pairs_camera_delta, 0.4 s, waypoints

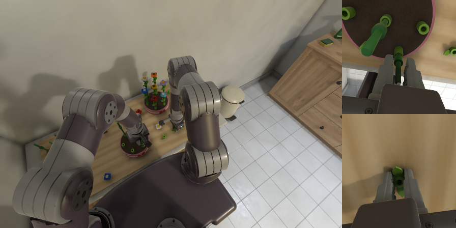R 30 90 951, 0 52 85, 54 72 -44, 18. L -157 142 802, 0 52 85, 86 -44 27, 20. Base. Camera 881, 0 -52 -85

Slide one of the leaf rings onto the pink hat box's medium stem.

R: position x=-1 y=-5 z=-10 grip=-18 | L: position x=-20 y=-46 z=-77 | base forward=+0 left=+0 turn_left=+0.0
